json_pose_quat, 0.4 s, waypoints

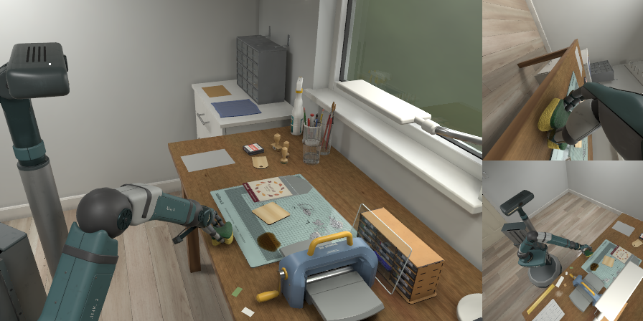R 23 667 26, 39 35 -85, -61 79 5, 52, tips 16 19 125, 20 85 126, 4 87 125. Camera 559 -225 851, -40 78 -47, 89 45 -1
{"arm": {"position": [0.023, 0.667, 0.026], "rotation": [0.250, -0.303, 0.913, 0.110], "gripper": 0.052, "thumb": [0.016, 0.019, 0.125], "index": [0.020, 0.085, 0.126], "middle": [0.004, 0.087, 0.125]}}

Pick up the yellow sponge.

{"arm": {"position": [0.024, 0.667, 0.025], "rotation": [0.251, -0.303, 0.913, 0.112], "gripper": 0.035, "thumb": [0.016, 0.023, 0.123], "index": [0.021, 0.074, 0.125], "middle": [0.004, 0.077, 0.124]}}
